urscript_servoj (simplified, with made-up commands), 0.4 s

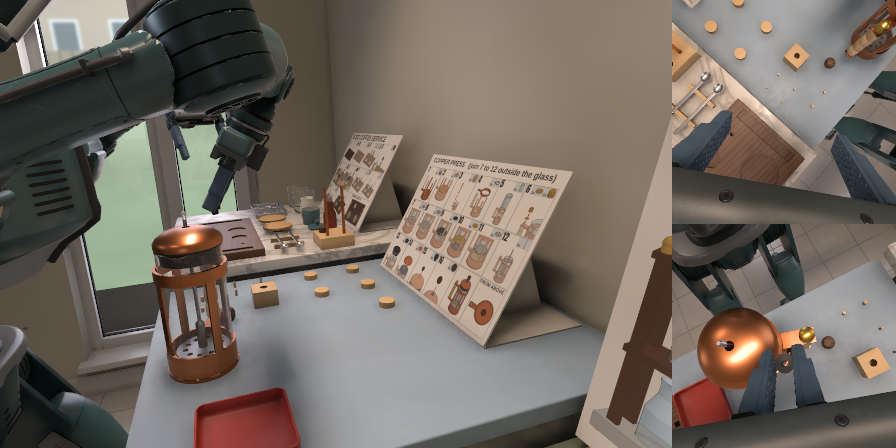R joints 107 17 -94 94 -43 88 -89, 324 18 249, -49 14 -86, 25 97 1, 17. L joints 118 92 -83 120 -61 98 -23, 324 342 309, 21 -36 -91, -86 -50 0, 98. Torso joints 360. Base. Camera 326 -680 367, 26 93 -24, 96 -29 -6
right: servoj([1.8688, 0.2907, -1.6383, 1.6451, -0.7533, 1.5430, -1.5536])
right: rq_move(216)
left: servoj([2.0625, 1.6085, -1.4505, 2.0950, -1.0572, 1.7127, -0.4034])
left: rq_move(28)
set_torso([0.360])
set_base([0.000, 0.000, 0.0000])

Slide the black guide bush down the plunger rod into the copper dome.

right: servoj([1.9157, 0.4615, -1.5896, 1.8089, -0.7030, 1.5967, -1.5136])
right: rq_move(222)
left: servoj([2.0629, 1.6076, -1.4503, 2.0941, -1.0578, 1.7136, -0.4033])
set_base([0.000, 0.000, 0.0002])
